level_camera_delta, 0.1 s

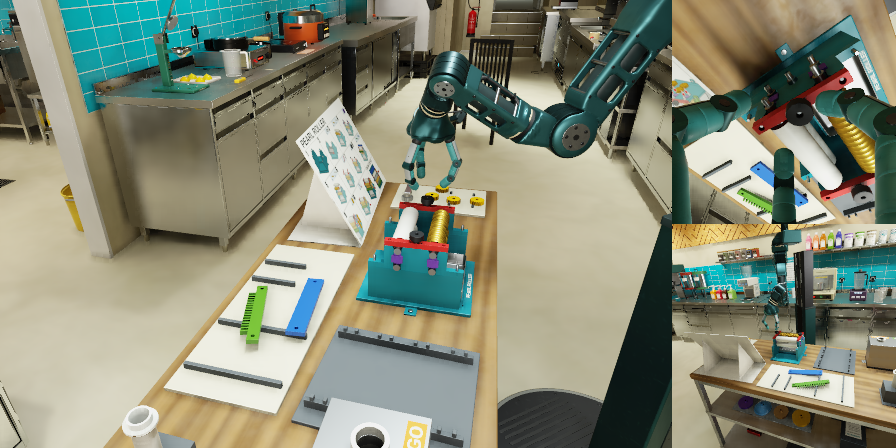R 186 403 963, -1 100 0, 15 0 -99, 57, tips 0 -37 152, 31 18 153, -31 18 153. Base. Camera 603, -1 47 88, 100 3 0

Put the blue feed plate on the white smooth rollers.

R498485556499505500508t500496500i504503500m496503500 B500500500
